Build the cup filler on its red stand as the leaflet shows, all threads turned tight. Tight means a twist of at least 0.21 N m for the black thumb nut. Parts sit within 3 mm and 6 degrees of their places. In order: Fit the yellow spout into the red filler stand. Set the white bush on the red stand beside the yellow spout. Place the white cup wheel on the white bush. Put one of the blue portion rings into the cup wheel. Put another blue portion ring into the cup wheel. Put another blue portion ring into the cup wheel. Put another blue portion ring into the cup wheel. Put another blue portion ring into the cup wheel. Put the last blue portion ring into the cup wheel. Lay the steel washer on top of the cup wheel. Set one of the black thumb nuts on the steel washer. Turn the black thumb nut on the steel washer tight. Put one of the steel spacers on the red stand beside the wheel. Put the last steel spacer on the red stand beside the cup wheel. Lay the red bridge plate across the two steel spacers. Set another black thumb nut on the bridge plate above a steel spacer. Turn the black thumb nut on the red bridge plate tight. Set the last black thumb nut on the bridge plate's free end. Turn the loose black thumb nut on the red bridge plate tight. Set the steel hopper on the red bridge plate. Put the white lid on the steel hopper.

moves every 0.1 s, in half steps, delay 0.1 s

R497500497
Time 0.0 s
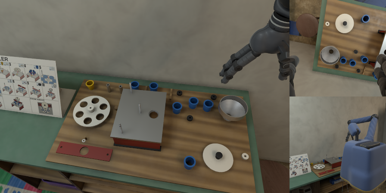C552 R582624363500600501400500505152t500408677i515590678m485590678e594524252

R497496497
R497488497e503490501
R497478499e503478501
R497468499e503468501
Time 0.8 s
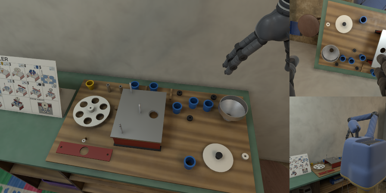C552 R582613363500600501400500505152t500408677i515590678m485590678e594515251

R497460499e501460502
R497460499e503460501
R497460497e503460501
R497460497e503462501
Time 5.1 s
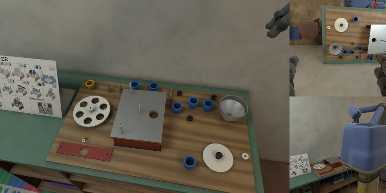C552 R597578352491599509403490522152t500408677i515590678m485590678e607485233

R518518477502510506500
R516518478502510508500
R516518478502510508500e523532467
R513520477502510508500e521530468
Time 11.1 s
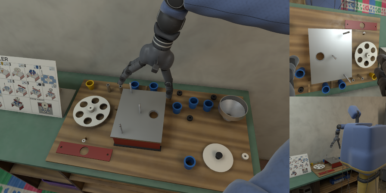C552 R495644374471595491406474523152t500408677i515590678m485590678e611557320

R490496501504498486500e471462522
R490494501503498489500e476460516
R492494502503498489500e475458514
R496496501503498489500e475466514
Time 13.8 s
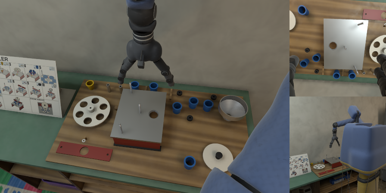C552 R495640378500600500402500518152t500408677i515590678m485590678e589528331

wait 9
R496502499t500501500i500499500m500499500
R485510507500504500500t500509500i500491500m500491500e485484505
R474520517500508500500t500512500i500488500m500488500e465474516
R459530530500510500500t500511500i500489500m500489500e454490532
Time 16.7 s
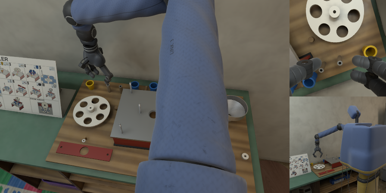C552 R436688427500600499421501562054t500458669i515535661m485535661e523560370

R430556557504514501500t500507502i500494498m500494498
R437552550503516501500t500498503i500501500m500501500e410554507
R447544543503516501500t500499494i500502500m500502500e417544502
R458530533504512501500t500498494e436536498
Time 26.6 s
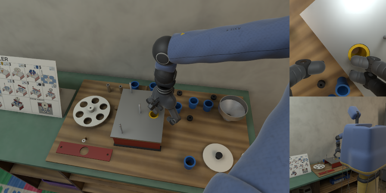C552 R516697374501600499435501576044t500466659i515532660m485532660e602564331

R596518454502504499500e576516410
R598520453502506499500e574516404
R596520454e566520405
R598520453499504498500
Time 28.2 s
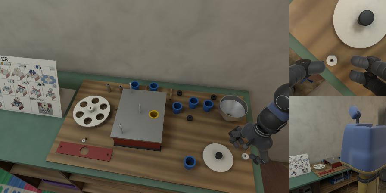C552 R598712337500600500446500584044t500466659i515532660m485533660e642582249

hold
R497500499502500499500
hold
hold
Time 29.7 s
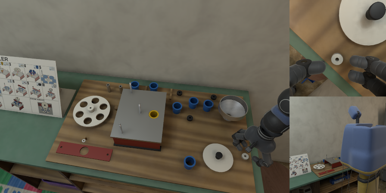C552 R601716336501600501447500585040t500467659i515529660m485529660e642583248

R499532496t500505499i500499499m500499499
R497522497t500501500i500499500m500499500
R497510499t500501499i500498500m500497500
R497504499t500502498i500496499m500496499
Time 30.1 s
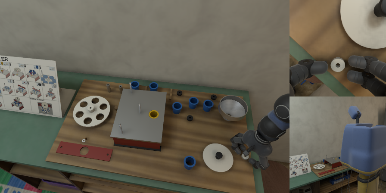C552 R601723336501600500447500585035t500471658i515528659m485528659e642584251

Rt500501500i500500501m500501500
Rt500500501i500501501m500502501
Rt500503501i500497501m500497501
Rt500511501i500488500m500489501
Rt500512500m500488500
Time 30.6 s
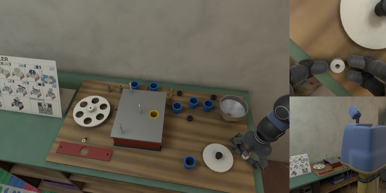C552 R601723336501600501447500585033t500472658i515526660m485527660e642584251

Rt500501499i500499499m500499499
Rt500501498i500499498m500500498
Rm500499498
Rt500503499i500497499m500497499
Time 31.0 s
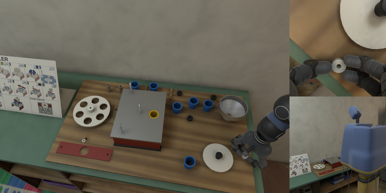C552 R601723336501600501447500585019t500478658i515520660m485520660e642584251

hold
Rt500503499
R499498498m500497499
R499494498
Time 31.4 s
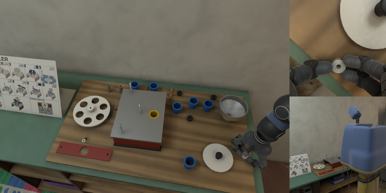C552 R601723336501600501447500585017t500479658i515518659m485519660e642584251

R497490499i500497499
R497486499t500503499
R497480499
R494476500
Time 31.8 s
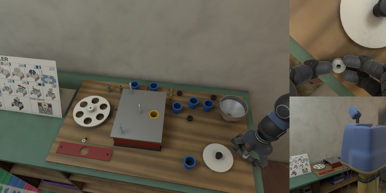C552 R601721336501600501447500585017t500479658i515518659m485519660e642584250

R478478505
R460480513
R439478524
R423472529
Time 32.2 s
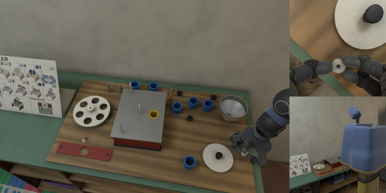C552 R597717337501600501447499585017t500479658i515518659m485519660e642583251

R416468532e488484571
R408466534
R408466534
R406466535
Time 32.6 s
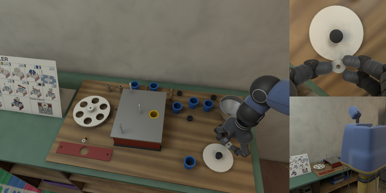C552 R579710345501600501447499585017t500479658i515518659m485519660e639580267

R407464537e472480583
R408466534498498501500
R409466536
R408468534
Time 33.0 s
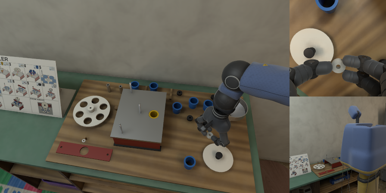C552 R562703352501600501447499585017t500479658i515518659m485519660e633576286

R408464534e457476581
R406464535e455476580
R406464535e448480580
R409466536e449476576
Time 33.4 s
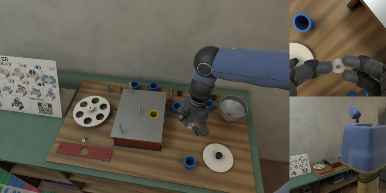C552 R539695361500600501446500584017t500479658i515518659m485520660e623572305

R409466536
R409466536
R408468534e435458570
R408466534e428440568
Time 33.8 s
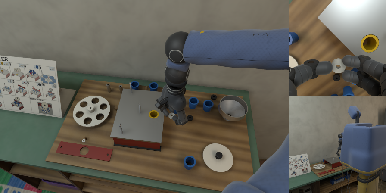C552 R519687369500600500446500584017t500479658i515518659m485520660e609567323

R408466534t500504498i500499500m500496498e426452564
R410470534500498500500e433472558
R420478531e440484549
R429482527
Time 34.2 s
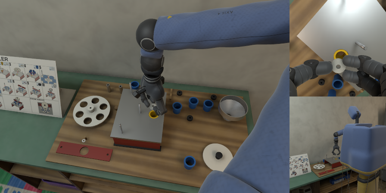C552 R499680377500600500446500584017t500479658i515518660m485520660e592557338

R447494519503500501500
R464502512
R482504504
hold
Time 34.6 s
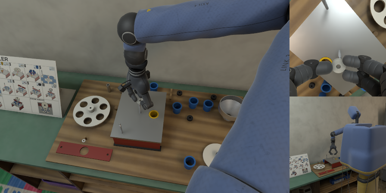C552 R488678382500600501445499584017t500479658i515518660m485520660e583557345

hold
hold
hold
hold
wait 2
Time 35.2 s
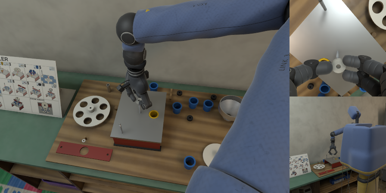C552 R487678382500600501445499584017t500479658i515518660m485520660e582557346

R499504496497500499500
R499508496496500499500
R497508497496500499500
R497508497496500499500
R497508497
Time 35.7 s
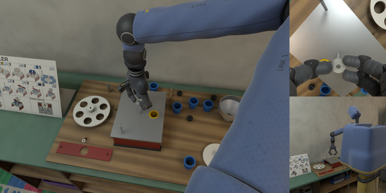C552 R487680382500600499445501584017t500479658i515518660m485520660e582558346

R499510496
R499510496
R497510497
R497510499
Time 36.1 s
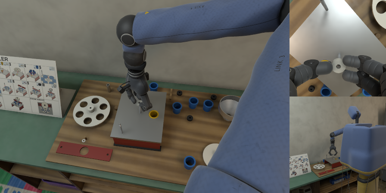C552 R487682382500600497445502584017t500479658i515518660m485520660e581559347

R497510499
hold
hold
hold
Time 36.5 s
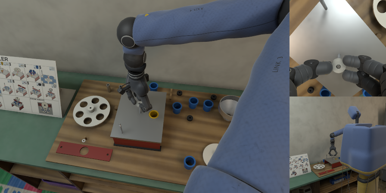C552 R487683382500600497445502584017t500479658i515518660m485520660e581560347

R499512496
R497522497499500498500e494508506
R497532499e494510506
R497538499
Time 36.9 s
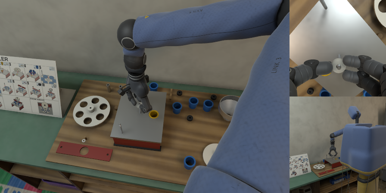C552 R487686382500600497445503584017t500480658i515518660m485520660e580561348

R499542498
R499540498502500499500
R497536497
R497530497
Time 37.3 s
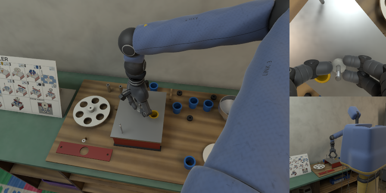C552 R487694382501600497445503584017t500480658i515518660m485520660e579566349

R499522498
R499516498
hold
hold
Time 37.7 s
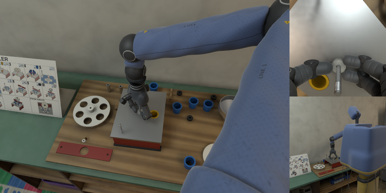C552 R487699382501600497445503584017t500480658i515518660m485520660e579570350

R497502499
R497502499499500498500
hold
hold
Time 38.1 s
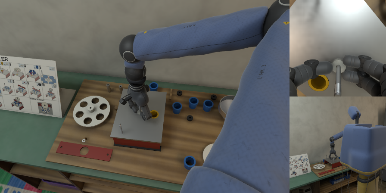C552 R487700382502600497445503584017t500480658i515518660m485520660e578570350

R499498496t500503499i500498499m500497499
Rt500501500i500499500m500499500
R497496499t500499500i500501500m500501500
R497496499t500497500i500502500m500502500
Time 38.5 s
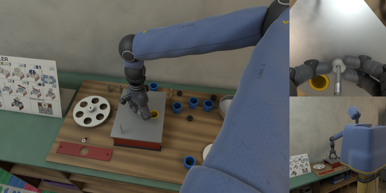C552 R487699382502600497445503584017t500480658i515518660m485520660e578570350

R497488499503500501500t500496500i500504500m500504500
R499482496504500501500t500494500i500507500m500505500e512484492
R499476496505500503500e513480489
R497476497505500503500
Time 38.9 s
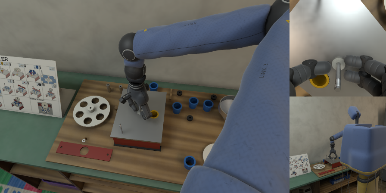C552 R487697382501600498445502584023t500477658i515521660m485522660e579568350

R497484499
hold
hold
hold
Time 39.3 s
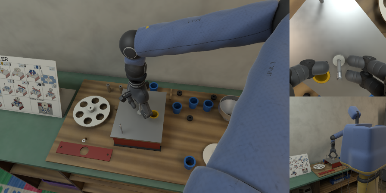C552 R487693382500600501445499584030t500473658i515526660m485525660e581566348

Rt500498503i500502502m500503502
Rt500488512i500516513m500516513
Rt500464520i500540520m500540520
Rt500448516i500550516m500550516
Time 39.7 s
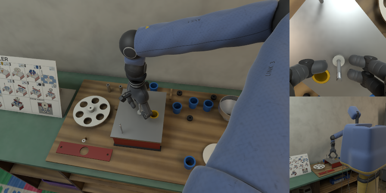C552 R487693382500600501445499584046t500466666i515534668m485534668e581566348

Rt500449506i500544506m500544506
Rt500468499
Rt500485497i500515497m500515497
Ri500508498m500508498
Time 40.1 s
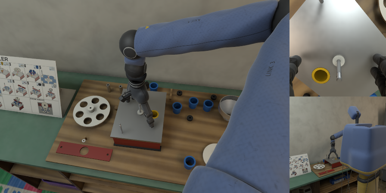C552 R487693382500600501445499584151t500410677i515584680m485584679e581566348

hold
R492500501t500508500i500492500m500491500
R478500503t500513500i500488500m500488500
R463500508t500513500i500489500m500488500
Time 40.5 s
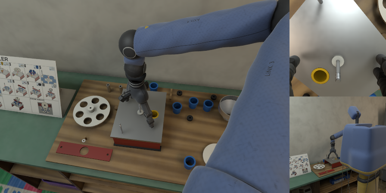C552 R486693382500600501445499584149t500413677i515585679m485584679e580566349

R449500512t500510499i500490499m500490499
R436500517t500507500i500489500m500489500e447502532
R424500519500502500500t500505500i500489500m500489500e436500536
R416500519t500506500i500489500m500488500e424502538
